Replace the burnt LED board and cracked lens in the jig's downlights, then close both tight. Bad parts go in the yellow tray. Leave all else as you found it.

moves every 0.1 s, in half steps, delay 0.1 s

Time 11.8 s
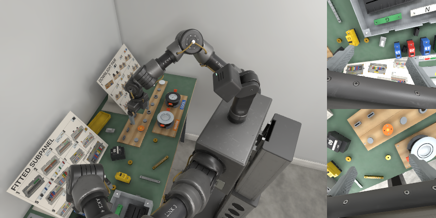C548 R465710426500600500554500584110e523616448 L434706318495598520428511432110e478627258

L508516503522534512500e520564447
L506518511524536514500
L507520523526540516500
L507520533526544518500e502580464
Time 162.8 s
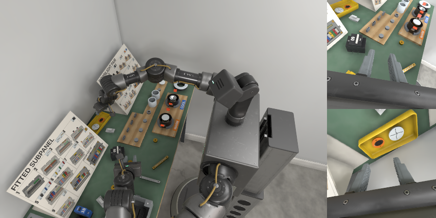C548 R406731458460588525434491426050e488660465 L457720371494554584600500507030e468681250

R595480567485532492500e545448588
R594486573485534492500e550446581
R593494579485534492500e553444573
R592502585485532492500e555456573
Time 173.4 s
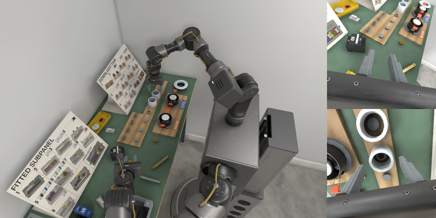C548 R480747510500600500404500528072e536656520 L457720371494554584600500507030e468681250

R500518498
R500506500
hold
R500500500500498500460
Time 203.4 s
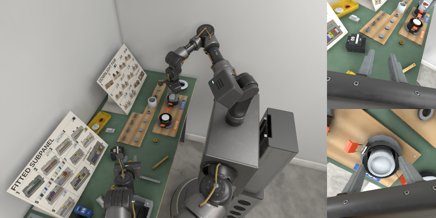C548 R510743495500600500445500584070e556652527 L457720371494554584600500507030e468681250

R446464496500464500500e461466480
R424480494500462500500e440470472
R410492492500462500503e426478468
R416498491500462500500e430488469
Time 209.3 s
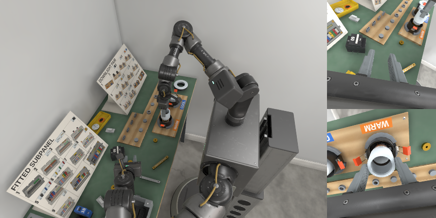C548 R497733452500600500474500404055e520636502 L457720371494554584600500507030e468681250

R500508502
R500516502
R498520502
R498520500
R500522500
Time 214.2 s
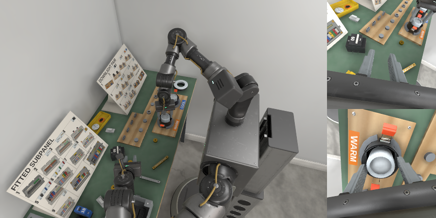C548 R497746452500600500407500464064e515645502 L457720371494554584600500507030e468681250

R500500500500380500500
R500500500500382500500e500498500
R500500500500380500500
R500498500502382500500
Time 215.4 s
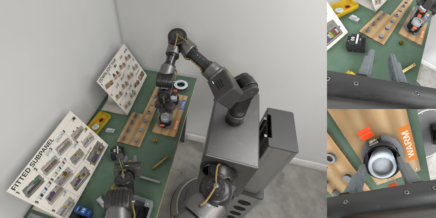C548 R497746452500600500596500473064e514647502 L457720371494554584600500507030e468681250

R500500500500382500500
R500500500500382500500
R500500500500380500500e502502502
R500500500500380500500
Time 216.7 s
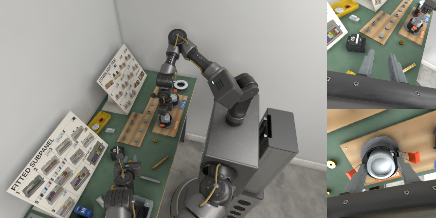C548 R497746452500600500536500593056e515648503 L457720371494554584600500507030e468681250

R500500500500500500490
R500500500500500500490
R500500500500526500490e499492496
R500500500500570500500
R500500500500604500500
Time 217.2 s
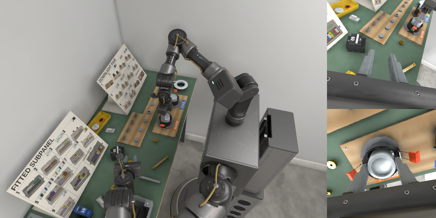C548 R497746452500600500547500588055e514647502 L457720371494554584600500507030e468681250

R500500500500618500500e500498500
R500500500500620500500
R498500500500620502500
R498500500500618502500e502498502
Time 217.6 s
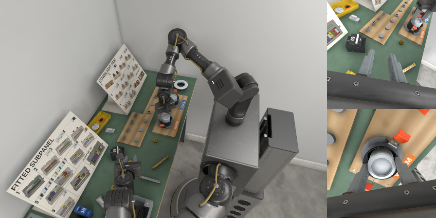C548 R497746452500600500596500526055e514647502 L457720371494554584600500507030e468681250

R498500500500618502500
R498500500500618502500
R498500500500620502500e502496500
R498500500500618502500
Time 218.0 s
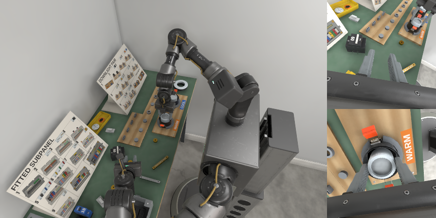C548 R497746452500600500585500447055e514647502 L457720371494554584600500507030e468681250

R496500501500620502500
R496500501500618502500e502496502
R496500501500620502500
R496500501502618502500
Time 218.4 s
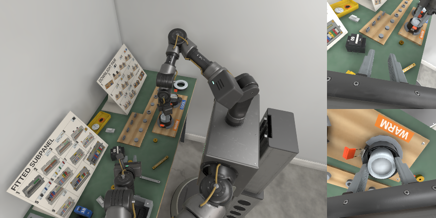C548 R497746452500600500517500401055e515646502 L457719371494554584600500507030e468681250

R496500501502618502500e498496498
R495500503502620502500
R495500503500620502500
R497500504500620500500e500496498
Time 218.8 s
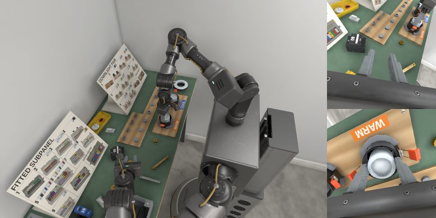C548 R497746452500600500438500421055e514646502 L457720370494554584600500507030e468681250

R497500504500618500500
R498500502502618500500
R498500502502620502500e499498496
R498500502502618502500
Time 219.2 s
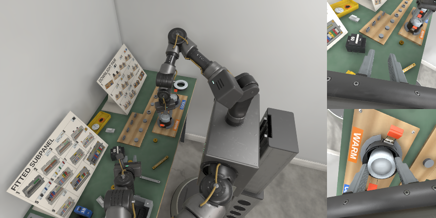C548 R497746452500600500400500493055e514646502 L457720371494554584600500507030e468681250

R497500504500618502500
R497500504500620500500e500498498
R498500502500620500500
R498500502502620502500
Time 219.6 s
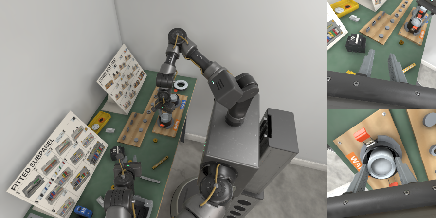C548 R497746452500600500428501569055e514645502 L457719371494554584600500507030e468681250

R498500502502618502500e498496498
R498500502500594502500
R498500502500550500500
hold
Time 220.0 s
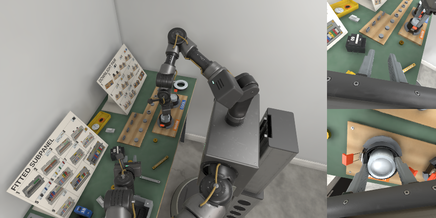C548 R497746452500600500491500600055e514645502 L457720371494554584600500507030e468681250

hold
R500500502502500502500
hold
hold
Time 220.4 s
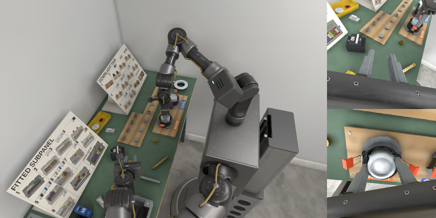C548 R497746452500600500494500600055e514645502 L457720371494554584600500507030e468681250

R500500502500498500510
R500500502500500500508
hold
hold
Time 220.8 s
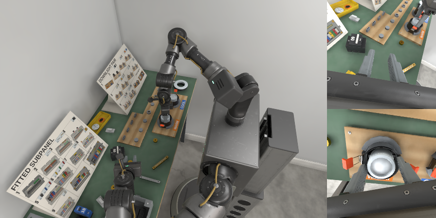C548 R497746452500600500494500600063e514645502 L457720371494554584600500507030e468681250

R500500500502490500500
R500500500502452500500
R500500500500412500500e500498498
R500500500500388500500
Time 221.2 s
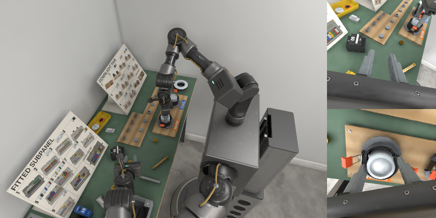C548 R497746452500600501473499596063e514645501 L457720371494554584600500507030e468681250

R500498500500382500500
R500498500500382500500e500500500
R500500500500382500500
R500500500500382500500
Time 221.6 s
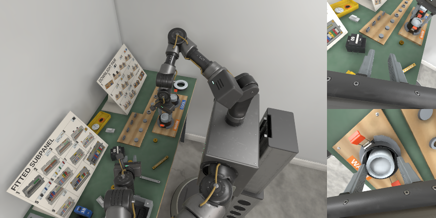C548 R497746452500600500411500546063e514645502 L457719371494554584600500507030e468681250

R502500500500380500500e502500500
R502500500500380500500
R500500500500380500500
R500498500500380500500e500502500
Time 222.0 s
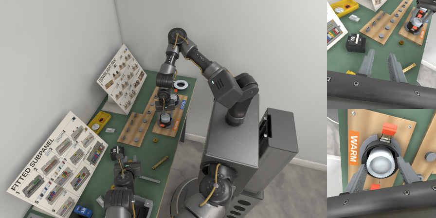C548 R497746452500600500406500465063e515646502 L457720371494554584600500507030e468681250

R500500500502382500500
R500500500502382500500
R500500500500380500500e500500500
R500498500500380500500
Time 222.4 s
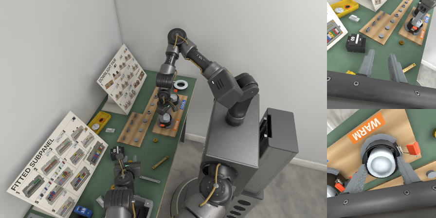C548 R497746452500600501464501407063e514646502 L457720371494554584600500507030e468681250

R500498500500382500500
R500500500500380500500e502500502
R500500500500382500500
R500500500500382500500
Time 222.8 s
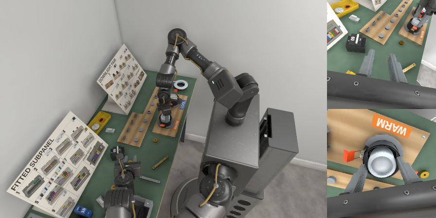C548 R497746452500600500545500411063e514646502 L457720371494554584600500507030e468681250

R500500500500382500500e502500502
R500500500500382500500
R500498500500382500500
R500500500500382500500e500500500
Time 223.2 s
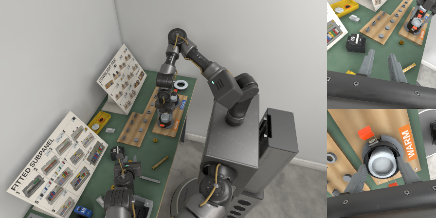C548 R497746452500600500596501473063e514647502 L457720371494554584600500507030e468681250

R500500500500380500500
R500500500500382500500
R502500500500382500500e500500498
R500500500500380500500
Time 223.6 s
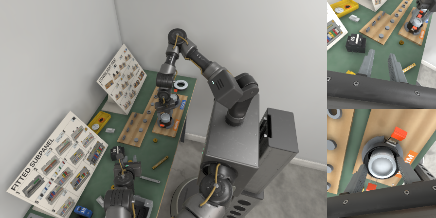C548 R497746452499600500585500553063e515647503 L457720371494554584600500507030e468681250

R500498500500388500500
R500498500500428500500
hold
R500500500500494500500
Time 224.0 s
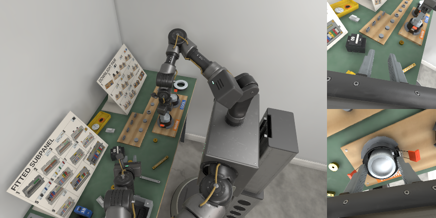C548 R497746452499600500537500593063e515647503 L457720371494554584600500507030e468681250

hold
R500500500500500500460
R502500500502502500460
R502500500500500500460
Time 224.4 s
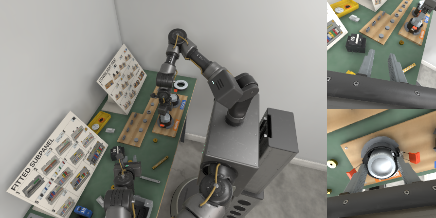C548 R497746452499600500536500593062e515647503 L457720371494554584600500507030e468681250

R500500500500500500460
R500500500500500500490
R500500500500500500490
R500500500500526500490
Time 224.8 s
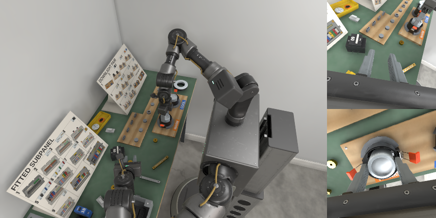C548 R497746452499600500536500593056e515647503 L457720371494554584600500507030e468681250

R500500500500570500500e500496500
R500500500500604500500
R500500500500616500500
R500500500500618500500e500496498
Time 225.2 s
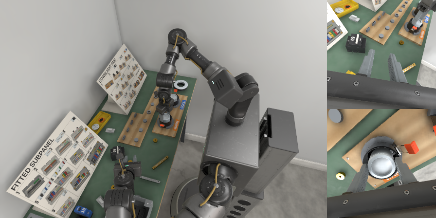C548 R497746452500600500577500563056e514647502 L457720371494554584600500507030e468681250

R500500500500618502500
R498500500500618502500
R498500500500618502500e500498500
R498500500498620500500
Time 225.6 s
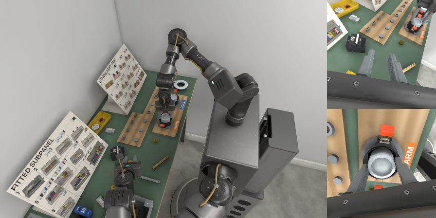C548 R497746452500600500599500485056e514647502 L457720371494554584600500507030e468681250

R498500500500618502500
R498500500500618502500e500496498
R496500501500618502500
R496500501500620502500
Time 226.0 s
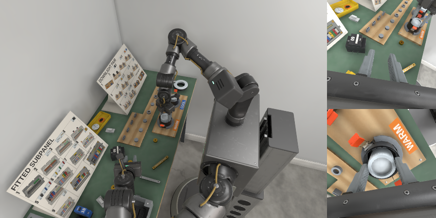C548 R497746452500600500556500417056e515646502 L457719371494554584600500507030e468681250

R496500501502620502500e498498498
R496502501502620500500
R495502503500620500500e500494498
R495502503500620502500
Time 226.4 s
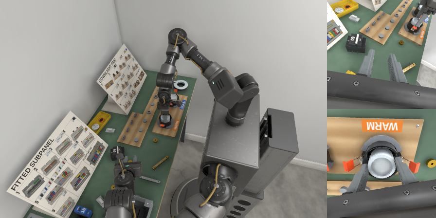C548 R497746452501600500475500403056e515646502 L457720371494554584600500507030e468681250

R497502504502618502500
R497502504502618500500
R497502504500620500500e500496498
R497502504500618500500
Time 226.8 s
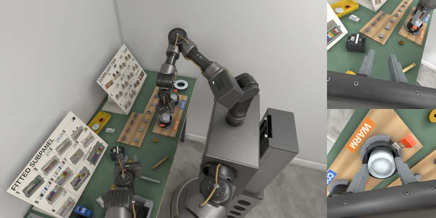C548 R497746452500600500412500453056e515646502 L457720371494554584600500507030e468681250

R497502504502620500500
R497502504502620500500
R497502504502618502500e498496498
R497502504502618502500
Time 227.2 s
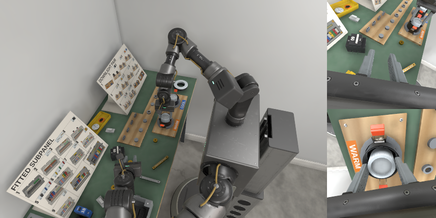C548 R497746452501600500406501534056e514645502 L457720370494554584600500507030e468681250

R497502504500620502500
R499502504500620500500e500498498
R499502504500620500500
R500502502502592500500
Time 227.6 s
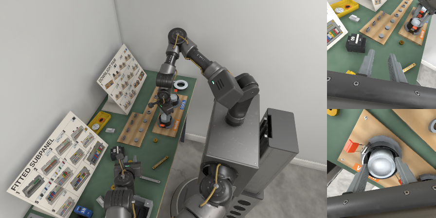C548 R497746452500600499463501593056e515645502 L457719371494554584600500507030e468681250

R500502502502548502500
hold
R500500502500502500500
hold
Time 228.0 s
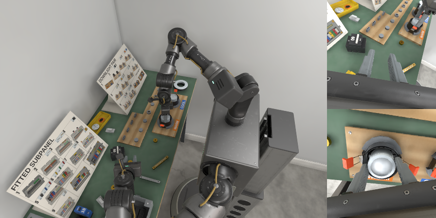C548 R497746452499600500493500600056e514645502 L457720371494554584600500507030e468681250

hold
R500500502502500500510
R500500502502500500508
hold
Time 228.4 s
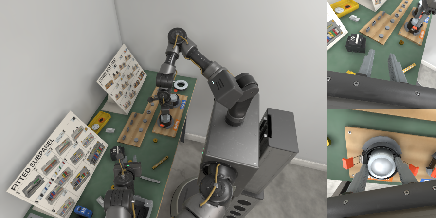C548 R497746452500600500494500600066e514645502 L457720371494554584600500507030e468681250

hold
R500500498500492500500
R500500498500454500500
R500500500500412500500e502498502
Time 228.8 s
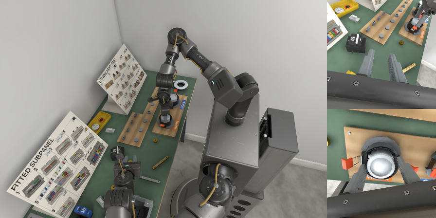C548 R497746452500600500489500599064e514645501 L457720371494554584600500507030e468681250

R500500500500386500500
R500500500500380500500
R502500500500380500500e502500502
R502500500500382500500
